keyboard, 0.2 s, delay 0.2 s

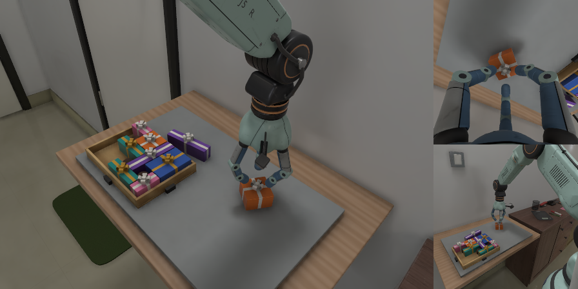R 91 440 436, -1 100 0, -76 -1 65, 38, tips 0 -27 147, 23 14 146, -23 13 146. Base. Camera 528, 1 64 77, 100 -2 0

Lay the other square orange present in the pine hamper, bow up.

-
